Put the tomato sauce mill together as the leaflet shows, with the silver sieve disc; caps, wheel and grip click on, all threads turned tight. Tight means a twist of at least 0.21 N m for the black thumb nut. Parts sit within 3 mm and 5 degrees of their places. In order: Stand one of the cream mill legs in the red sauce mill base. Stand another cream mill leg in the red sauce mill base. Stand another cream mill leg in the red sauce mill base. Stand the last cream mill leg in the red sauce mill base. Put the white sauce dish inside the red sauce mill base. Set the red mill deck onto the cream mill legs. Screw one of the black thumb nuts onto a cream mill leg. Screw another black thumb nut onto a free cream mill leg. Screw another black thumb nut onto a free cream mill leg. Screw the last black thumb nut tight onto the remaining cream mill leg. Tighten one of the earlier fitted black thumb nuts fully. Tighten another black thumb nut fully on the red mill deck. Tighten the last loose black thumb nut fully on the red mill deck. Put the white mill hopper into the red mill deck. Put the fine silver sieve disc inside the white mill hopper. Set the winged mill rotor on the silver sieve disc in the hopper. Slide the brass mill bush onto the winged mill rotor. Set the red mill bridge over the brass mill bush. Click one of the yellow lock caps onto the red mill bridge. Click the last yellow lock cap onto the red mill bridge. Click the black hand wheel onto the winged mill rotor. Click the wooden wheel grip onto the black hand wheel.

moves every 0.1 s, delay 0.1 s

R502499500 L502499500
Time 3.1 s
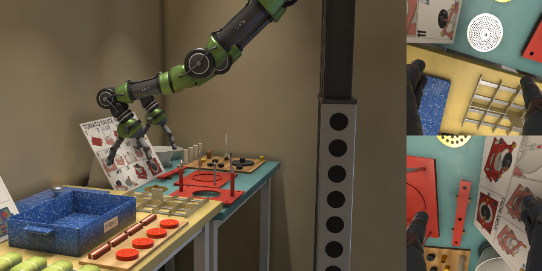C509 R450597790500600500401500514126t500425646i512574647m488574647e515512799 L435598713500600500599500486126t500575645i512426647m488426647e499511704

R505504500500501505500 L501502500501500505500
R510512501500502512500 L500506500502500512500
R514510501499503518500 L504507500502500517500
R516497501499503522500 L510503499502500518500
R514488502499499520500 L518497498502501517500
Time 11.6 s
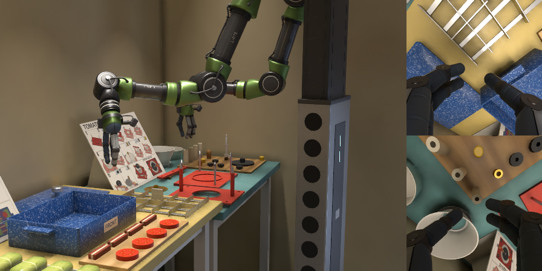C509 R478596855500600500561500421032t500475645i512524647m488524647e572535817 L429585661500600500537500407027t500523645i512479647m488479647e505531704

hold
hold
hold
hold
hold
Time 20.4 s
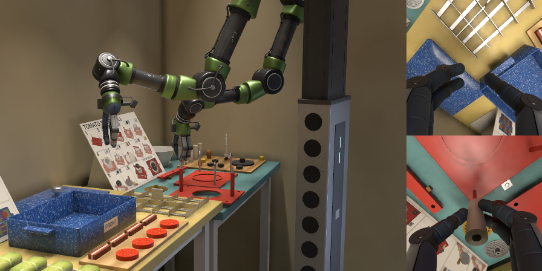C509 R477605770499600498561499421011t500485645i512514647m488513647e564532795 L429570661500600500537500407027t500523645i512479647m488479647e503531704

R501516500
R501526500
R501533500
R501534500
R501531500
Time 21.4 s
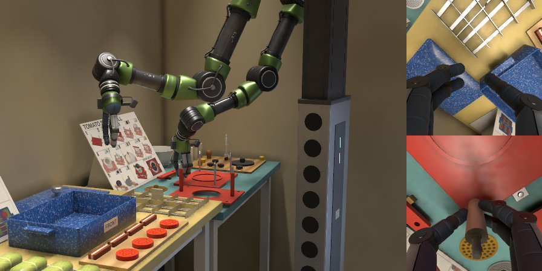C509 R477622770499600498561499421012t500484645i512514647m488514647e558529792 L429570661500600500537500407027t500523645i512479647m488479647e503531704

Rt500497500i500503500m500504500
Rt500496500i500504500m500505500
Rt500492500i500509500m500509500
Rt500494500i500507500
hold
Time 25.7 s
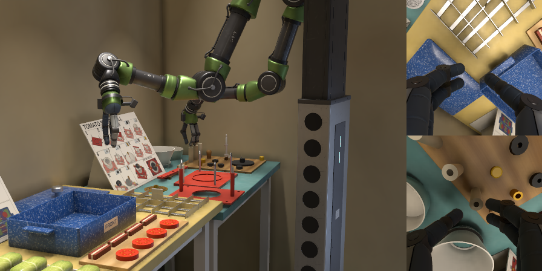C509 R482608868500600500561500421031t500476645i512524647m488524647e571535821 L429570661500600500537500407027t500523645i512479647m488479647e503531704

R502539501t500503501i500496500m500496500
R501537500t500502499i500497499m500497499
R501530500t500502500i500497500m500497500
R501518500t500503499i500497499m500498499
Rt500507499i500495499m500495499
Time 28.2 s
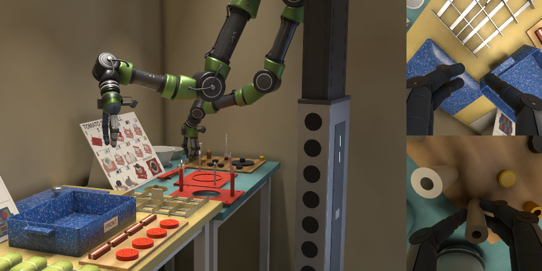C509 R482623868500600500562500422012t500485645i512516647m488512646e567534823 L429570661500600500537500407027t500523645i512479647m488479647e503531704

R501478500
R502474500
R503473496
R504473490
R506473477
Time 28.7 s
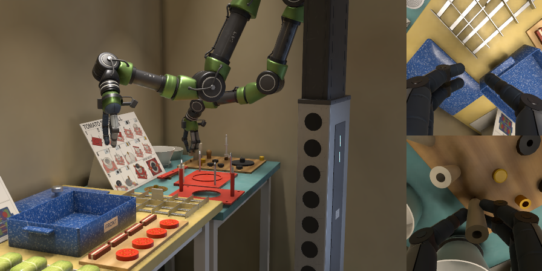C509 R483613867500600500562500422012t500485645i512516647m488512646e571535821 L429570661500600500537500407027t500523645i512479647m488479647e503531704

R509473466
R512471454
R514470447
R515469442t500508497i500492497m500495498
R515470440t500509497i500491497m500494498
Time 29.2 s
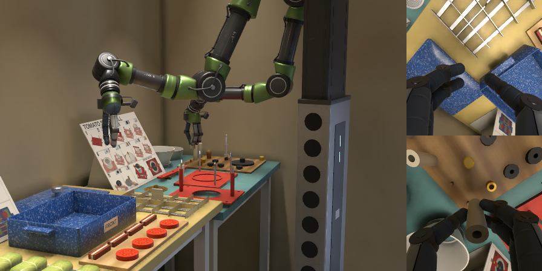C509 R486603852500600500562500422012t500485645i512516647m488512646e579537815 L429570661500600500537500407027t500523645i512479647m488479647e503531704

R515472439
R515474440t500510497
R514478443
R513482448
R511490459
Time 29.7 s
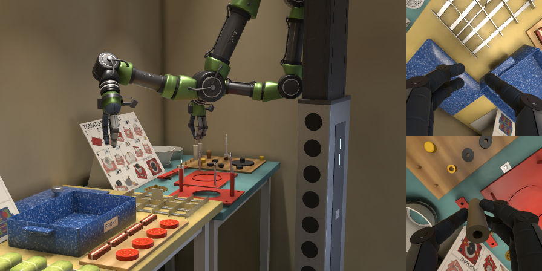C509 R492592828500600500562501422011t500486645i512516647m488512646e589538811 L429570661500600500537500407027t500523645i512479647m488479647e503531704

R508497470
R505501482t500507497m500495498
Rt500506497i500492497m500496498
hold
Rm500496499
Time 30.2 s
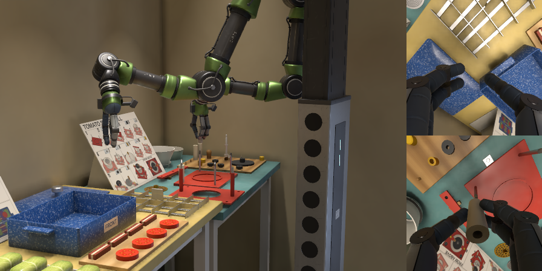C509 R494591818500600500562500422011t500486645i512516647m488512646e591539810 L429570661500600500537500407027t500523645i512479647m488479647e503531704

Rt500506498i500493497
hold
R501504500
R500513499499500498500
R500520499499500497500
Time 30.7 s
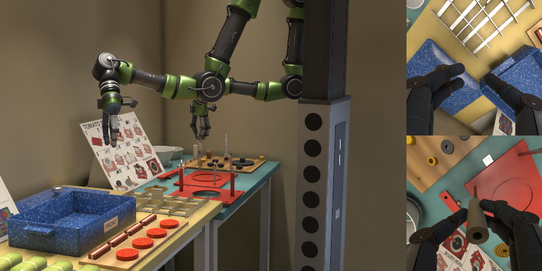C509 R494593817500600500562500422012t500485645i512515646m488512646e591539810 L429570661500600500537500407027t500523645i512479647m488479647e503531704

R500522499500500496500
R500520500
R500516500
R501516500
R502517500
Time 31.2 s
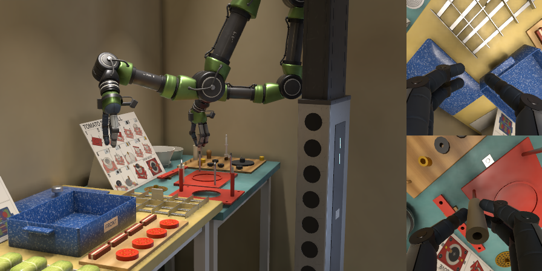C509 R493600817504600500562497422012t500485645i512515646m488512646e589538810 L429570661500600500537500407027t500523645i512479647m488479647e503531704

R502516500
hold
hold
hold
hold
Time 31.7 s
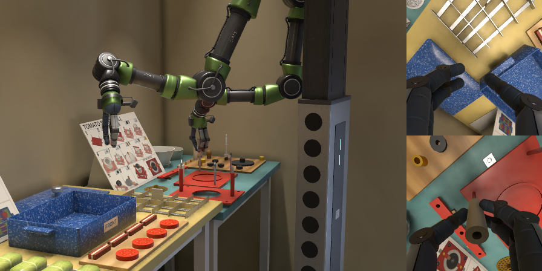C509 R494605817504600500562497422011t500485645i512515646m488512646e588538810 L429570661500600500537500407027t500523645i512479647m488479647e503531704

hold
R501507501
R501516501
R501527500
R501533500
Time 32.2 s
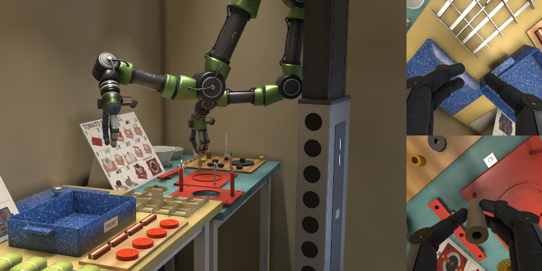C509 R494609817504600500562497422011t500485645i512515646m488512646e587538810 L429570661500600500537500407027t500523645i512479647m488479647e503531704

R501534500
R501531500
R502525500
R502518500t500505498i500495498m500497499
R501510500t500502500i500498500m500499500
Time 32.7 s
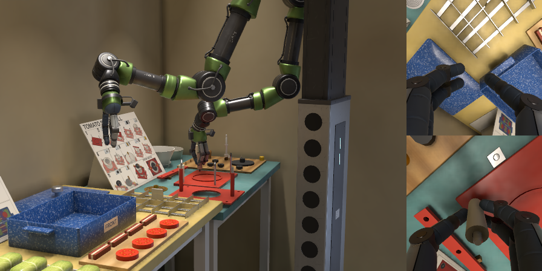C509 R494620817504600500562497422012t500485645i512515646m488512646e585538810 L429570661500600500537500407027t500523645i512479647m488479647e503531704

Rt500499500i500501500m500501500
Rt500498500i500502500m500502500
Rt500497500i500503500m500504500
Rt500496500i500504500m500505500
Rt500492500i500508500m500510500
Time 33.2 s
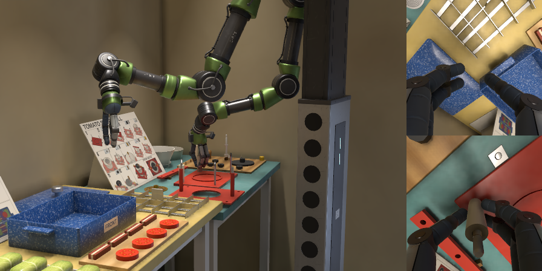C509 R493622817504600500562497422018t500482645i512519647m488516647e584538810 L429570661500600500537500407027t500523645i512479647m488479647e503531704

Ri500505500
hold
hold
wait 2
R502498501
R502489501
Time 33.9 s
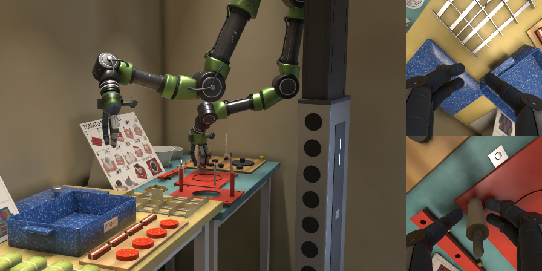C509 R493622817504600500562497422032t500475645i512524647m488524647e584538810 L429570661500600500537500407027t500523645i512479647m488479647e503531704

R502478501
R501464500
R501455501
R501453501
R501456504
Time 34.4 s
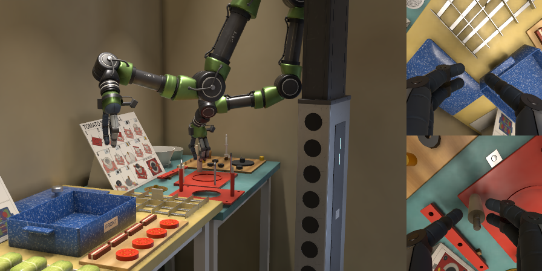C509 R494613817504600500562498422032t500475645i512524647m488524647e587538810 L429570661500600500537500407027t500523645i512479647m488479647e503531704

R501465515
R500475527
R498485543500500501500
R497492556
R496499565
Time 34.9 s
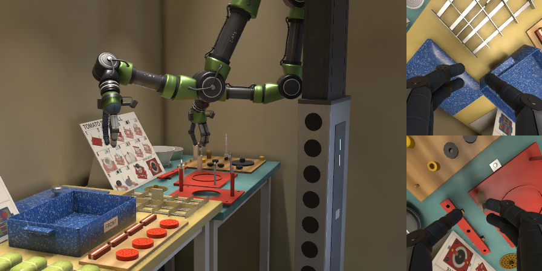C509 R493600824504600500562497422032t500475645i512524647m488524647e588538811 L429570661500600500537500407027t500523645i512479647m488479647e503531704

R496503569500501502500
R496506571
R496507571
R496509571501500502500
R495510570
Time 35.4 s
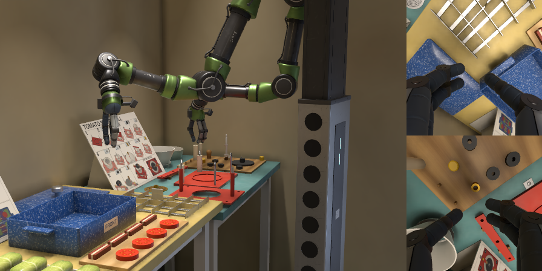C509 R490601851502600499562498421032t500475645i512524647m488524647e583538814 L429570661500600500537500407027t500523645i512479647m488479647e503531704

R496511566501500502500
R497510560
R498508549
R499506537
R500503523
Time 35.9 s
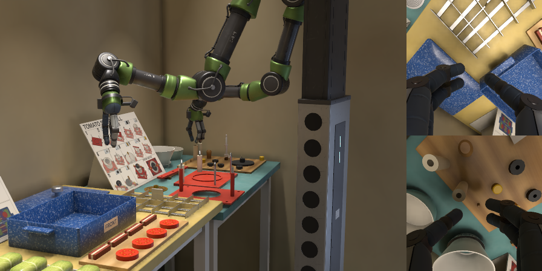C509 R488605878500600499562499421032t500475645i512524647m488524647e573535823 L429570661500600500537500407027t500523645i512479647m488479647e503531704

hold
hold
hold
hold
R501510501
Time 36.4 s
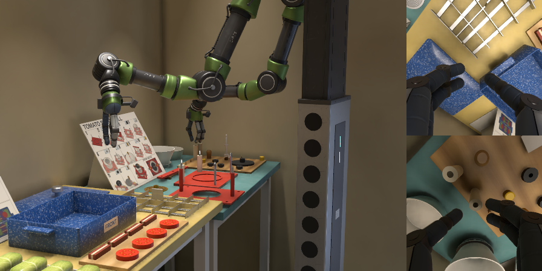C509 R488606882500600500562500421032t500475645i512524647m488524647e572535825 L429570661500600500537500407027t500523645i512479647m488479647e503531704

R501522501
R501534501501501501500
R501540501t500504500i500496500m500496500
R501537500t500502500i500498500m500498500
R501530500500500500500t500506499i500495499m500495499
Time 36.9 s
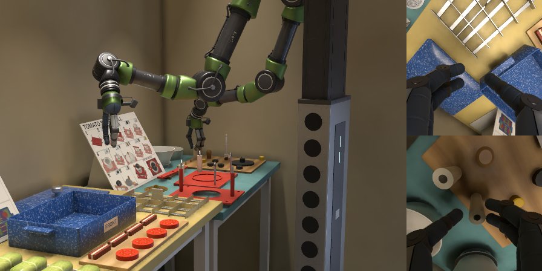C509 R487617882500600500561500421029t500477645i512522647m488523647e570534826 L429570661500600500537500407027t500523645i512479647m488479647e503531704

R501519500t500501500i500499500m500499500
Rt500504499i500496499m500496499
Rt500499500i500501500m500501500
Rt500503500i500498500m500498500
Rt500501501i500498501m500498501
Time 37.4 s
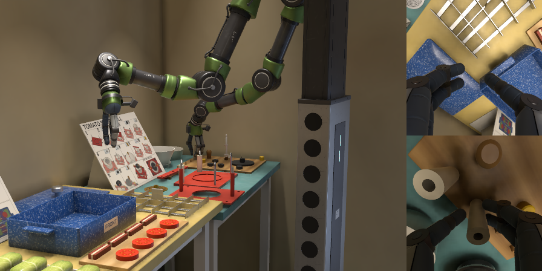C509 R487623882500600500561500421021t500481645i512519646m488519646e567533828 L429570661500600500537500407027t500523645i512479647m488479647e503531704

Rt500503501i500496501m500496501
Rt500504500i500495500m500496500
Rt500505500i500494500m500495500
Rt500505500i500499500m500494500
Rt500499500i500498499m500499500
Rt500503498i500495498m500497498
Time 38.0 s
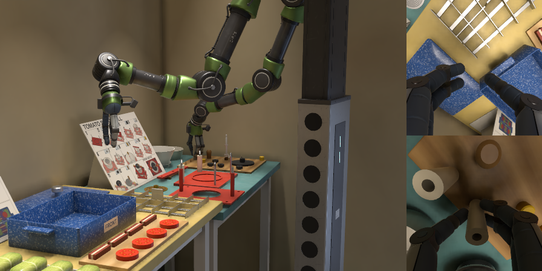C509 R487623882500600500561500421014t500485646i512516647m488515648e567533828 L429570661500600500537500407027t500523645i512479647m488479647e503531704

Rt500507497i500492497m500494497
Rm500495498
Ri500494498
R501499500m500495498
hold
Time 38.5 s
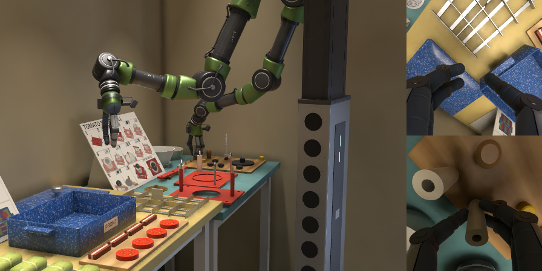C509 R487623882500600500561500421012t500486645i512515647m488515646e567533828 L429570661500600500537500407027t500523645i512479647m488479647e503531704

hold
R501492500
R501484500
R501475500
R502471499
R503470492
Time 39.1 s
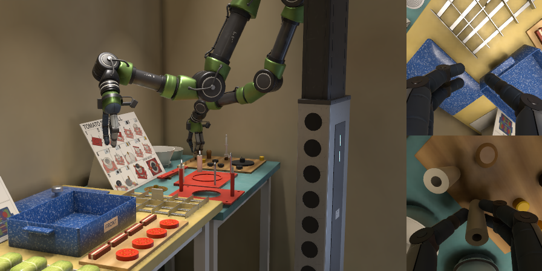C509 R487617882500600500561500421012t500486645i512515647m488515646e569534826 L429570661500600500537500407027t500523645i512479647m488479647e503531704

R505472481
R507475465
R509476450
R511478439
R513479432t500507497i500493497m500494498
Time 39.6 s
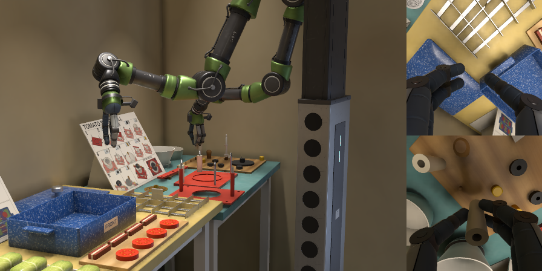C509 R489607871500600501561501421012t500486645i512515647m488515646e576536820 L429570661500600500537500407027t500523645i512479647m488479647e503531704

R513482429t500509496i500492497m500493497
R513483428
R513485428
R514486427t500508497i500492497
R514486427
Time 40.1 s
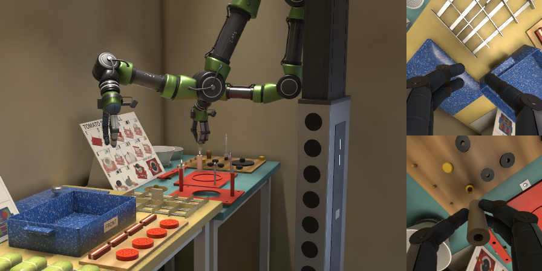C509 R495600839500600501561501421011t500486644i512514646m488514646e591539811 L429570661500600500537500407027t500523645i512479647m488479647e503531704

R514487427
R513487427
R513488426
R513489426
R513490426
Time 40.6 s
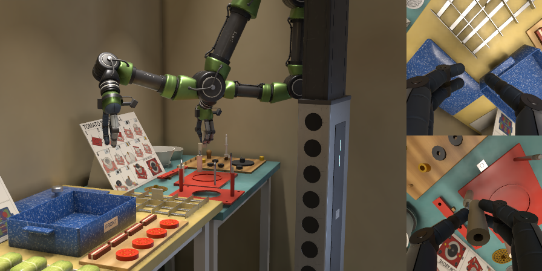C509 R500595810500600501561501421011t500486644i512514646m488514646e596539811 L429570661500600500537500407027t500523645i512479647m488479647e503531704

R513491426
R513491425
R513491425
R513493426
R513494429
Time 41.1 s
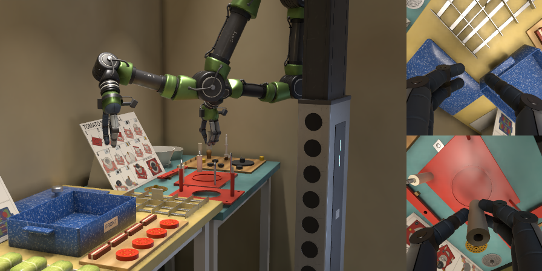C509 R505592783499600501561501421011t500486644i512514646m488514646e593539810 L429570661500600500537500407027t500523645i512479647m488479647e503531704

R512497434
R510500446
R508503459
R505504476
R503502488t500505498i500494498m500495498
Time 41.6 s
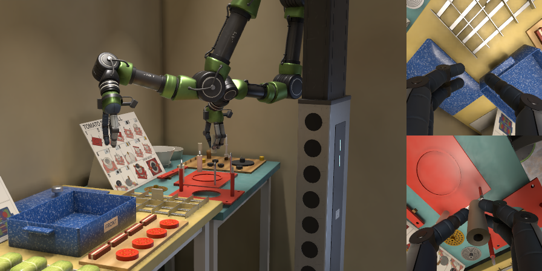C509 R509592759500600501561501421011t500486644i512514646m488514646e585538802 L429570661500600500537500407027t500523645i512479647m488479647e503531704

Rm500495499
hold
hold
hold
R502509501
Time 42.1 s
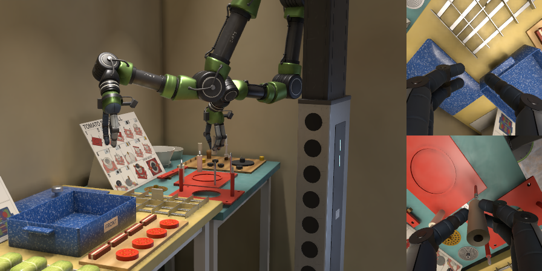C509 R509592758500600500561500421012t500486644i512514646m488514646e585538802 L429570661500600500537500407027t500523645i512479647m488479647e503531704

R503517501499500499500
R504522501
R503520501
R502517501
R501515500
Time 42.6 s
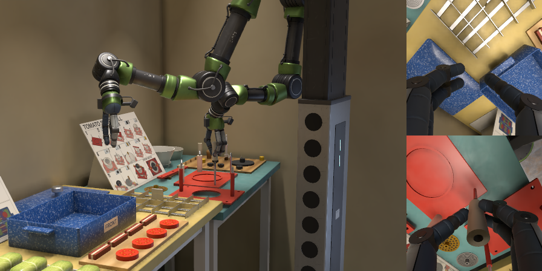C509 R510599759501600500561499421012t500486644i512514646m488514646e585538802 L429570661500600500537500407027t500523645i512479647m488479647e503531704

R501516500
R501517500
R501513500
hold
hold
